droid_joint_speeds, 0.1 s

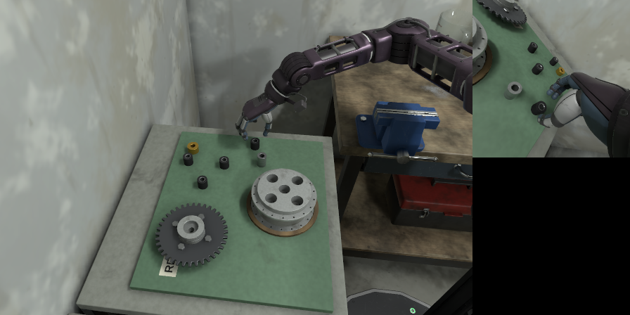R joints 69 72 -79 97 74 -46 14, 523 -329 65, -1 0 -100, 97 25 -1, 40, tips 13 13 105, 20 66 105, 5 66 105, -9 34 56, -18 32 50. Torso joints 672. Base. Camera 482 349 693, 9 -68 -73, -99 -12 -1

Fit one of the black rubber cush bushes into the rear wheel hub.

[-0.01, 0.00, 0.00, -0.02, 0.01, 0.01, -0.02, 0.55, 0.000, -0.014, 0.005, 0.000, 0.010, 0.005, 0.000, 0.014, 0.005, 0.000, -0.002, -0.009, -0.002, 0.010, 0.001, 0.000, 0.000, 0.000, 0.00]
